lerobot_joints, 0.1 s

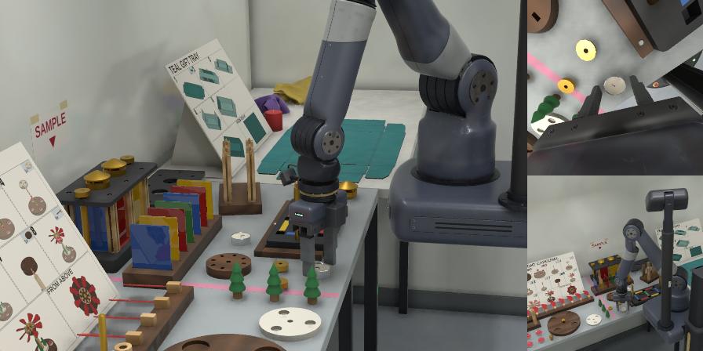R joints -48 45 115 0 21 72, 278 242 22, 0 0 -100, -42 -91 0, 54. Torso joints 536. Base. Camera 36 1616 620, 23 -93 -30, -97 -23 -3
{"j1.pos": -47.8, "j2.pos": 44.7, "j3.pos": 114.6, "j4.pos": 0.2, "j5.pos": 20.8, "j6.pos": 72.1, "grip.pos": 49, "t1.pos": 535.9, "forward.pos": 0.0, "left.pos": 0.0, "turn_left.pos": 0.0}

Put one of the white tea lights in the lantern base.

{"j1.pos": -47.8, "j2.pos": 44.7, "j3.pos": 114.6, "j4.pos": 0.1, "j5.pos": 20.9, "j6.pos": 72.2, "grip.pos": 44, "t1.pos": 535.9, "forward.pos": 0.0, "left.pos": 0.2, "turn_left.pos": 0.0}
